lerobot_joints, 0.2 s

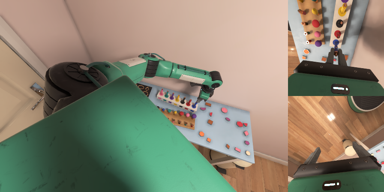R joints -35 104 -5 107 90 -48 21, 409 -560 254, 0 0 -100, 0 100 0, 110. L joints 56 24 -76 67 61 -78 -21, 659 171 138, -1 1 -100, 89 46 0, 14. Torso joints 865. Base. Head 52 57. Camera 99 53 863, 33 43 -84, 79 -62 0
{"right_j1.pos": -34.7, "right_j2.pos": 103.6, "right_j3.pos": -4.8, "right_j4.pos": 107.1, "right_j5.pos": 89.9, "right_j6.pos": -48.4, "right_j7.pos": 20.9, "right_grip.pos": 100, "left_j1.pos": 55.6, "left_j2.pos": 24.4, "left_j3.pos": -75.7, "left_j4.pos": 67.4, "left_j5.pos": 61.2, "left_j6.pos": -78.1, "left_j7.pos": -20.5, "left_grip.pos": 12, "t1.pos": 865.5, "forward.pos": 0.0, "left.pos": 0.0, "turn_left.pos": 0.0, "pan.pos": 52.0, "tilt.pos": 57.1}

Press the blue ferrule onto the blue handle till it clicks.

{"right_j1.pos": -34.7, "right_j2.pos": 103.6, "right_j3.pos": -4.8, "right_j4.pos": 107.1, "right_j5.pos": 89.9, "right_j6.pos": -48.4, "right_j7.pos": 20.9, "right_grip.pos": 100, "left_j1.pos": 54.7, "left_j2.pos": 23.8, "left_j3.pos": -75.9, "left_j4.pos": 65.7, "left_j5.pos": 60.7, "left_j6.pos": -76.7, "left_j7.pos": -21.1, "left_grip.pos": 0, "t1.pos": 865.5, "forward.pos": 0.0, "left.pos": 0.0, "turn_left.pos": 0.0, "pan.pos": 52.0, "tilt.pos": 57.1}
